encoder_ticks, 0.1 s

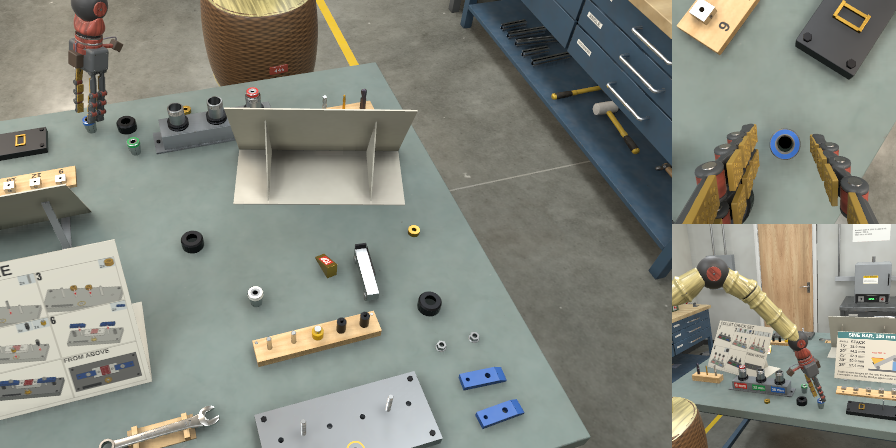R joints 59 19 35 85 1 21 -1, 382 -576 68, 17 -28 -94, -85 -53 0, 51. Torso joints 261. Base. Camera 1791 -471 1146, -59 26 -76, 36 93 4
2717,2266,2448,3018,2054,2285,2036,51,261,0,0,2048

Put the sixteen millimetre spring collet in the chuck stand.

2717,2276,2456,3016,2054,2268,2035,46,261,0,0,2048
